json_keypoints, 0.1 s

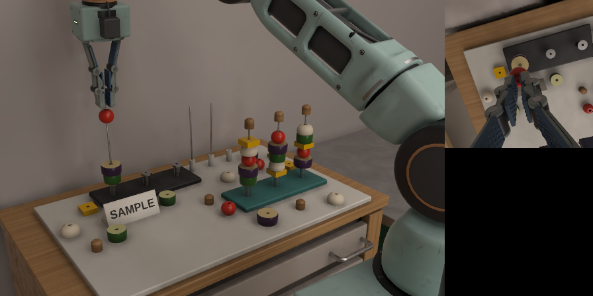R 690 160 240, 7 1 -100, 6 -100 0, 8. Base. Camera -242 476 517, 78 -50 -37, -54 -84 0
{"arm": {"points": [681.4, 158.9, 360.0, 689.4, 173.4, 240.3, 691.1, 145.8, 240.3]}, "base": [0.0, 0.0, 0.000]}

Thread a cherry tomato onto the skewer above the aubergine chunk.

{"arm": {"points": [680.7, 159.0, 351.4, 688.6, 174.0, 231.7, 690.3, 145.2, 231.7]}, "base": [-0.2, -0.2, 0.000]}
